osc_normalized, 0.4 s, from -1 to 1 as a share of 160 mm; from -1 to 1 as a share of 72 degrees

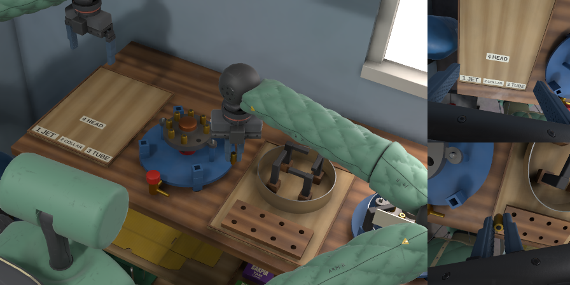R 526 -120 145, 0 0 -100, 50 -87 0, 14. L 606 329 222, 0 0 -100, -5 -100 0, 110. Camera -453 -546 1188, 65 32 -69, 47 -88 4

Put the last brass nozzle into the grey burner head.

[0.198, 0.503, 0.029, 0.000, 0.000, 0.000, 0.99, 0.000, 0.001, 0.000, 0.000, 0.000, 0.000, -1.00]
